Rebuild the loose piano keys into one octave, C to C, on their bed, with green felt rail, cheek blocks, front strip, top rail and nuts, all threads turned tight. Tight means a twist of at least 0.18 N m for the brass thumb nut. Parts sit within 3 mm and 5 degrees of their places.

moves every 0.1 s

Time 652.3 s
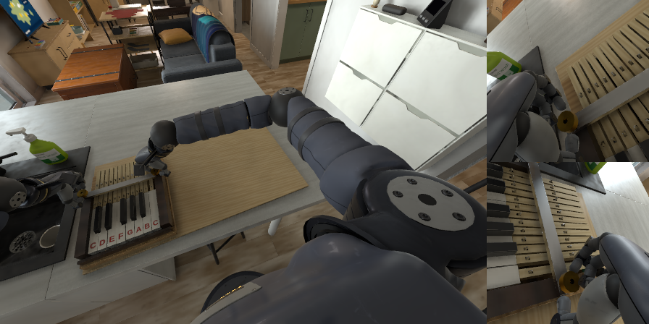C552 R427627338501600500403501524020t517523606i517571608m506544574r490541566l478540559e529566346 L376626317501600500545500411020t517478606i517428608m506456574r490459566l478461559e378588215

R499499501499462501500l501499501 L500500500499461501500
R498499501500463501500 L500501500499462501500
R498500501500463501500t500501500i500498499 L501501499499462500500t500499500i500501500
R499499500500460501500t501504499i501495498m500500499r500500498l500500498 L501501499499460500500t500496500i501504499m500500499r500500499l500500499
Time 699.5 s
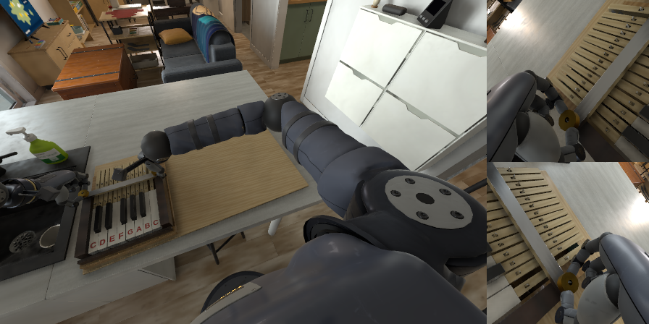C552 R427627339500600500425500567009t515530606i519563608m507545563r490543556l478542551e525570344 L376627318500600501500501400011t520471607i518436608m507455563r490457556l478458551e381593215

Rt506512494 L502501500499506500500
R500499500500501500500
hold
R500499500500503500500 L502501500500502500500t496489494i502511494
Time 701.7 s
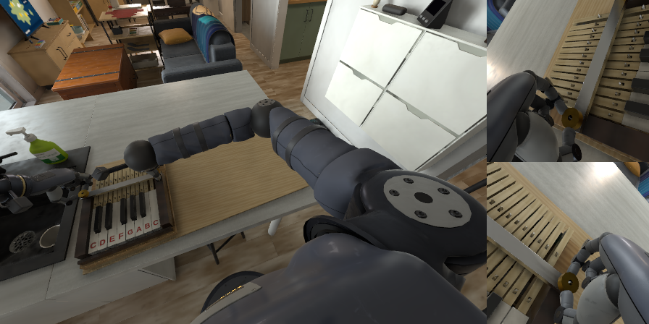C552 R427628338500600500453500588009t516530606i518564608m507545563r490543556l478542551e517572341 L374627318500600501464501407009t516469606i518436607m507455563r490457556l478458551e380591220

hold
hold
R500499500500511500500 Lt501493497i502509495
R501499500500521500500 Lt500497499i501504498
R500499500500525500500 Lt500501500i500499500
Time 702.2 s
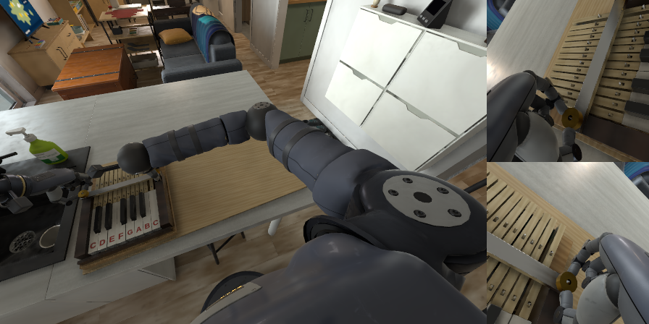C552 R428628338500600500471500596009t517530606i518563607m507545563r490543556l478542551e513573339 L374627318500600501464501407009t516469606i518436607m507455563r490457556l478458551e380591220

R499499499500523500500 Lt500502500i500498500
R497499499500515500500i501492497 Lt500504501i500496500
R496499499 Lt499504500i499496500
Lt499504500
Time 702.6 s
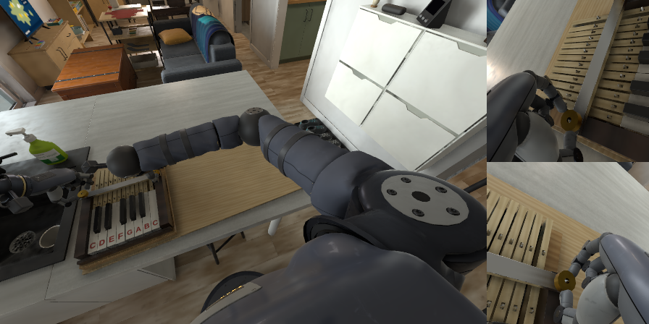C552 R428628338500600500487500599008t517531606i518562607m507545563r490543556l478542551e508575337 L374627318500600501464501407016t516474606i517431608m507455563r490457556l478458551e380591220

Lt500502500m500501502r500501502l500501501
L497500499t501501500i500499500m500501506r500502504l500502504
Lt501501500m500502507r500503505l501502506
R499500500 L498501500t501501500m500501507r500501506l500501504
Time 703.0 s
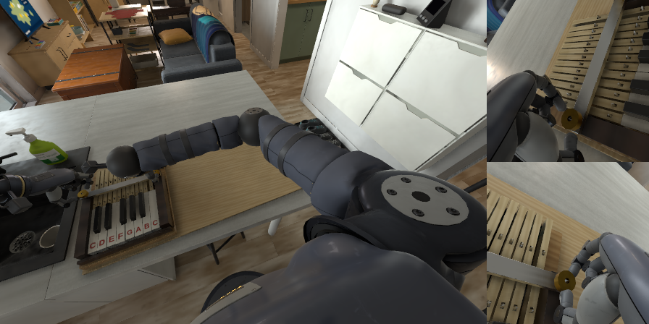C552 R428628338500600500487500599008t517531606i518563607m507545563r490543556l478542551e508575337 L374627318500600501464501407017t516476606i517430608m507457569r490460560l478460556e380591220

Lm500500505l500500503
Lm500500504r500500504l500500502
R497500500 L499500500
R499500500 Ll501500501
Lr500500501l501500501
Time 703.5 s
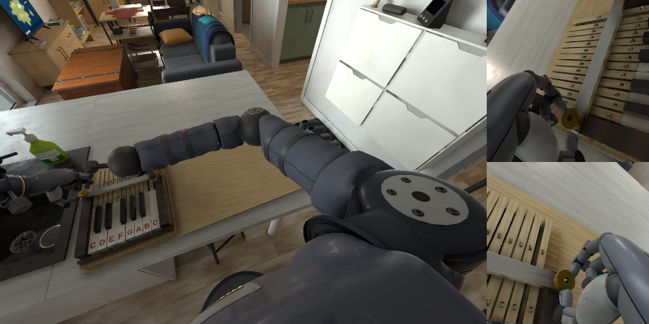C552 R429628338500600500487500599007t518531606i518562607m507545563r490543556l478542551e509575337 L374627318500600501464501407018t517476606i517430608m507457574r490460565l478460558e380591220

hold
Ll500501501
hold
Rt503506498i501496499
Rt499500500i500499500
Rt500498500i500501500
Rt501497501i500503500
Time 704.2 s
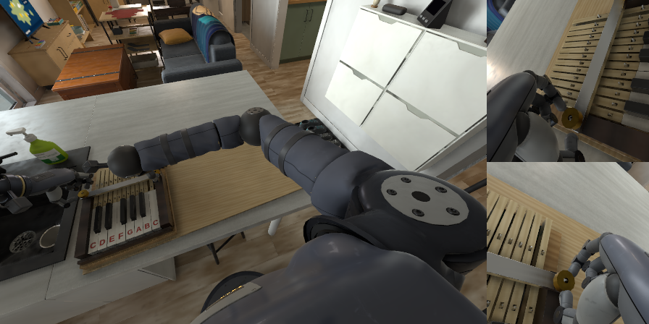C552 R429627338500600500488500599010t516530606i518564608m507545563r490543556l478542551e509575337 L374627318500600501464501407018t517476606i517430608m507457574r490460566l479461559e380591220

Rt501496500i499504500
Rt501494500i499506500m500499503r500499502l500499501
Rt500494499m500500506r500496504l500500503
Rt500497500m500500506r500499505l500499503
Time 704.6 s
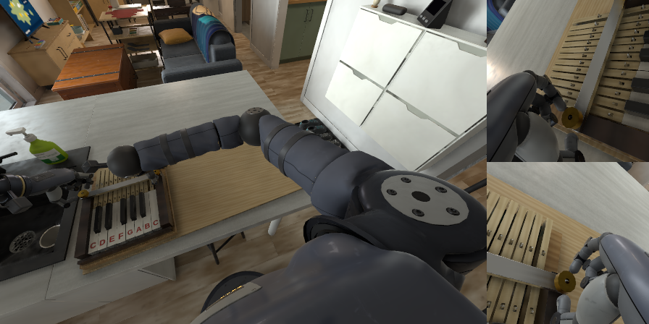C552 R429628338500600500488500599019t517523606i517570608m507544567r490541559l478541553e509575337 L374627318500600501464501407018t517476606i517430608m507457574r490460566l479461559e380591220

Rm500500506r500499503l501498506
Rt500501500m500499505r500501504
Rm500499504l500500503
Rr500500503l500500502
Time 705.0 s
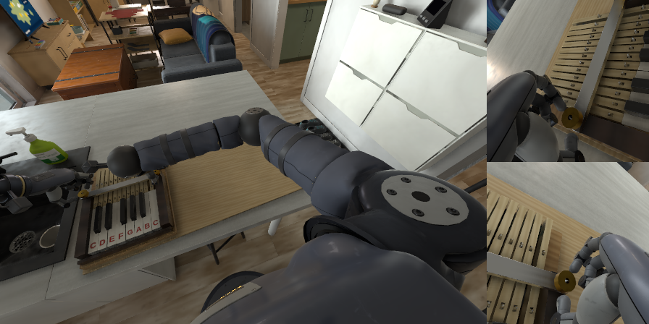C552 R429628338500600500488500599018t517523606i517570608m507543574r490541564l478540558e509575337 L374627318500600501464501407018t517476606i517430608m507457574r490460566l479461559e380591220

Rr500500502
hold
Rr500499501
R500497500500499500500r500499501 L502498499
R500493499501498500500 L505494497499501500500
R506485498501495501500r500500501 L506486491
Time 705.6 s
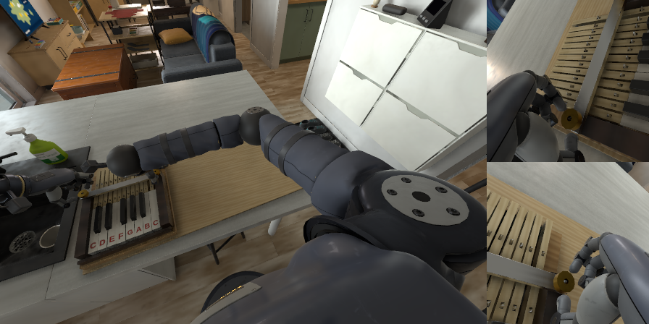C552 R429626338500600500486500599018t517523606i517570608m507543574r490540565l478539559e509574337 L375626317500600501463501407018t517476606i517430608m507457574r490460566l479461559e380591220

R518476496502491503500 L503477483501502499500
R531468494502485504500t498492501i499508500 L501469472503502498500t499508501i499492500
R543463492503479505500t497486509i498512507e556480523 L501462461505503497500t498514509i499488507
R550460491504476506500t499488509i499510508 L500459452505504497500i499490508
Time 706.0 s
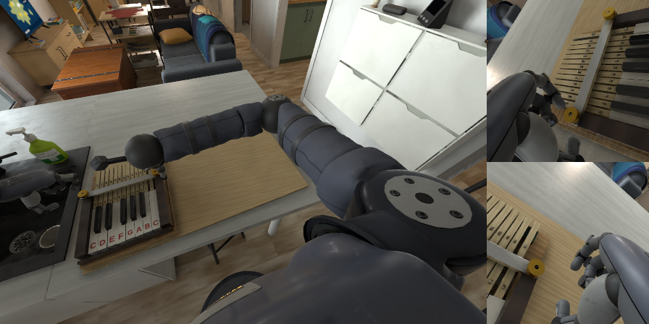C552 R440614336494600503466495594029t516516609i516577610m507543574r490540566l478539559e525569344 L376614307502600505461505408029t516483609i516423610m507457574r490460566l479461559e377587208

R553459490504474506500t499493506i499507506 L500459447505504496500t499507506i499493507
R549462491503475506500t499498502 L500462449505504496500
R543467492502478505500 L500467455505503497500
R534475494502483504500t501500500 L499474466504503497500
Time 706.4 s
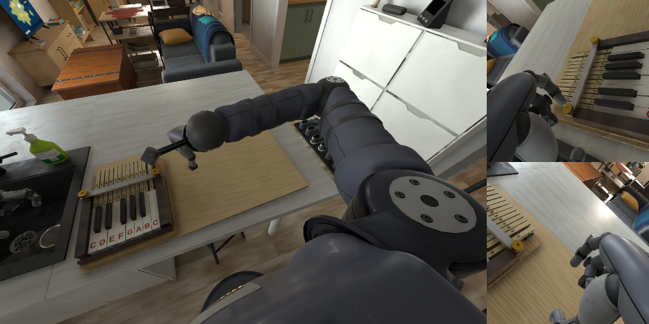C552 R460598332484599505437485576039t514509616i515584616m507543574r490540566l478539559e556561348 L376598286507599513456514411039t515491615i515416617m507457574r490460566l479461559e375579187

R522483496501489502500t501500500 L499483478
R511491499500494501500 L499491488501501498500
R503497501
R500500501500499500500
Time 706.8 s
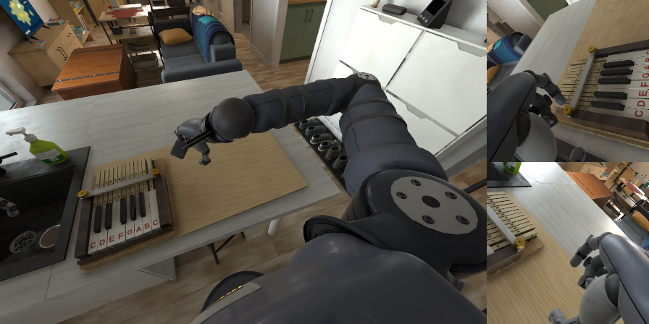C552 R466593331481598505429483568039t515510616i515584616m507543574r490540566l478539559e567558346 L376592280509598515455518413039t515490616i515416617m507457574r490460566l479461559e375574180

R500500500
hold
hold
hold
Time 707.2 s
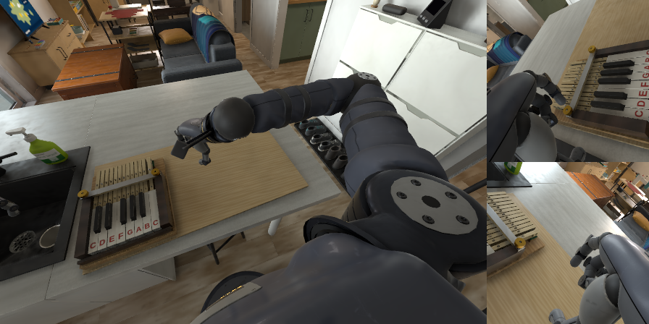C552 R466593331481598505429483568039t515509616i515584616m507543574r490540566l478539559e567558345 L376593280509598515455518413039t515490615i515416617m507457574r490460566l479461559e375574180

hold
hold
hold
hold
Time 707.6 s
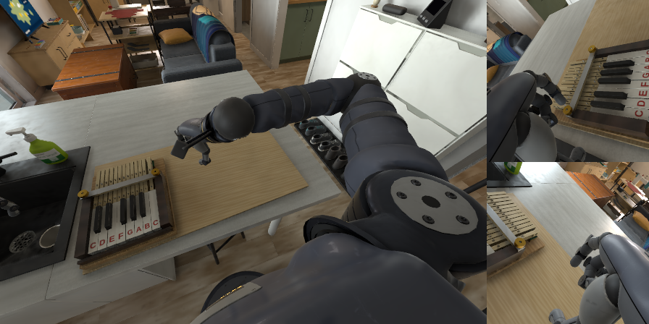C552 R466593331481598505429483568039t515509616i515584616m507543574r490540566l478539559e567558345 L376593280510598515455518412039t515490615i515416617m507457574r490460566l479461559e375575180

done
